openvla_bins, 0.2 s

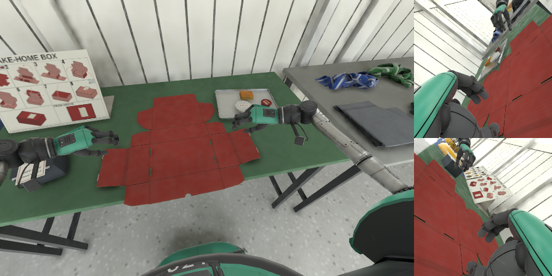R 138 -39 633, -50 33 80, -86 -32 -40, 42, tips 19 23 124, 24 80 125, 6 80 125, -10 40 66, -22 39 60. L -343 33 563, 32 21 92, -80 58 14, 42, tips 20 -23 124, 24 -80 126, 6 -81 125, -10 -40 66, -22 -39 60. Base. Head -11 46. Camera 559, 2 -64 -77

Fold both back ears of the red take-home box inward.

136 128 132 128 128 128 134 125 122 129 128 128 128 128 128 128 128 128 128 128 128 128 120 131 129 129 129 128 133 124 134 129 128 128 128 128 128 128 128 128 128 128 128 128 128 128 128 128 128
